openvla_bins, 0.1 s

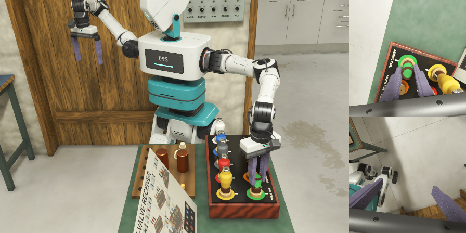R -416 -275 1686, 5 87 49, -87 -21 45, 128. L 280 212 1179, 5 87 49, -91 23 -33, 30. Base. Camera 1724, -5 -87 -50

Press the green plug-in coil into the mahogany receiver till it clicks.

128 128 128 128 128 128 255 128 127 128 128 128 128 86 128 128 128
